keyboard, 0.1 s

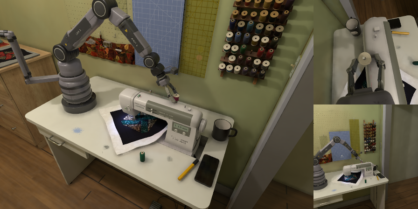R 95 474 724, 55 80 -22, -37 0 -93, 45. Camera 690, 1 58 81, 100 -2 0

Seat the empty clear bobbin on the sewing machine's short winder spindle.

> r15
